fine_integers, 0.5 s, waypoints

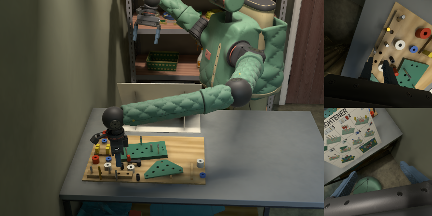R 550 -21 329, 33 27 -90, 64 -77 1, 110. L 934 545 94, -1 -1 -100, -29 -96 1, 26. Base. Camera 1323 1781 1140, -36 -77 -53, -90 44 -2
54980,-2124,32896,-27524,-9996,-6286,11000,93369,54548,9421,30964,-4552,-104,2560,0,0,0

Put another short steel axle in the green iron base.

55009,-2091,32872,-27458,-9951,-6233,11000,95030,55270,8279,31024,-5163,16,2560,26,-14,-2
